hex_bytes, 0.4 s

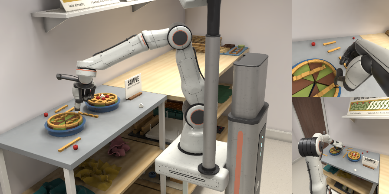R -359 629 1540, -21 98 5, -14 -8 99, 5, tips 24 48 154, 25 86 157, 9 62 105, -14 57 94, -31 55 84. Base. Camera 1564, -1 35 94, 100 4 0

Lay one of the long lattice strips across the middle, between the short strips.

6C3881806771839BA5F81800800800800800800800800800800800800800800800800800800
